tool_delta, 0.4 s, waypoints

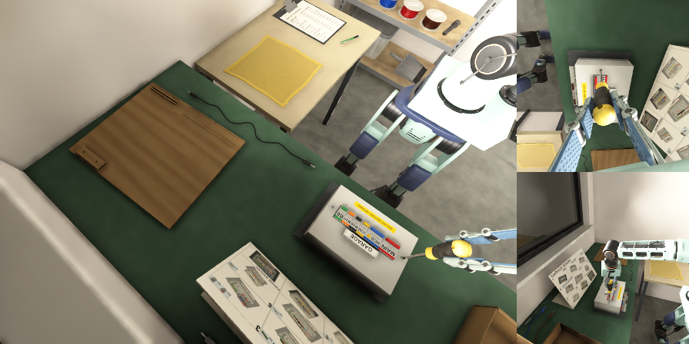R 430 491 65, -23 97 11, -37 2 -93, 32. Base. Camera 755, 5 91 42, 100 -6 0

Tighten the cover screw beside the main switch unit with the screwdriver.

R500501503508499532469 B500500500
